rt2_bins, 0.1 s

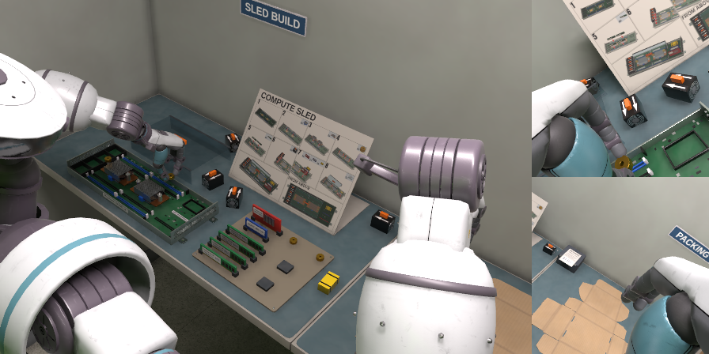R 429 -545 531, 0 0 -100, 100 0 0, 119, tips 21 -14 152, 30 130 154, 6 130 155. L 642 347 104, 0 0 -100, -100 0 0, 6, tips 22 -40 153, 24 -76 155, 9 -55 79. Base. Camera -206 -756 1133, 60 52 -60, 67 -75 2

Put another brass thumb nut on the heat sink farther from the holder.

0 128 128 128 128 128 128 0 128 128 128 128 128 128 128 128 128 124 146 128 128 128 128 255 128 128 128 128 128 128 128 128 128 128 128 128
